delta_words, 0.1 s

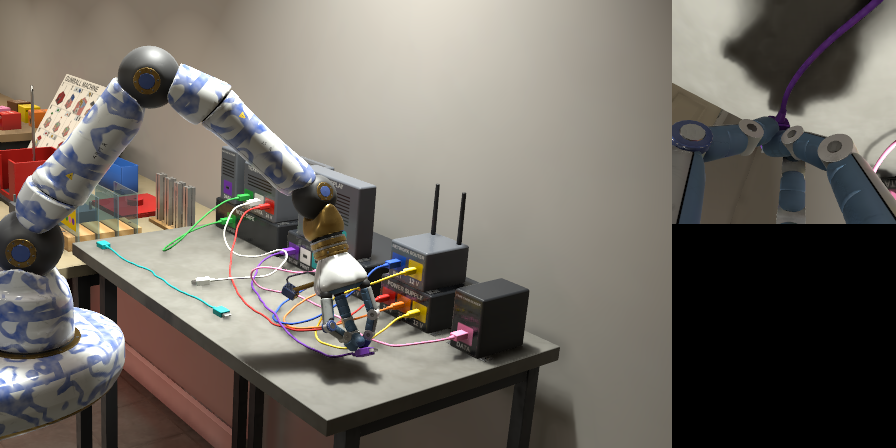R 75 603 1380, 35 87 -35, 72 0 70, 5, tips 0 -13 141, -8 -5 137, 2 8 144. Base. Camera 653, 2 28 96, 100 -6 0

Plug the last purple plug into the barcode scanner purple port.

R left 20 up 39 away 23 ccw 6 open 24t500517491i483491483m525476470 B500500500
